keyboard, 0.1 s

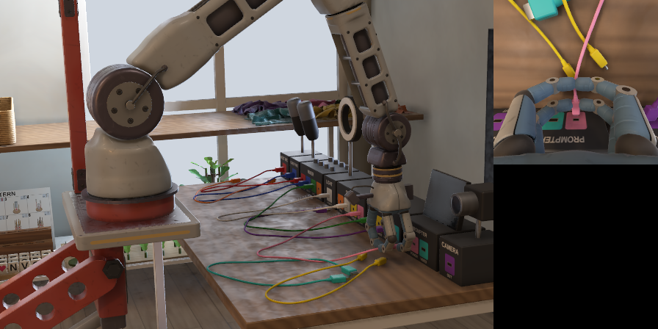R 276 504 1547, 3 100 1, -28 0 96, 0, tips 19 -7 129, 18 6 128, -18 12 131, -18 -12 131. Base. Camera 527, -1 20 98, 100 3 0

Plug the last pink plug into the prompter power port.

> d2 w1
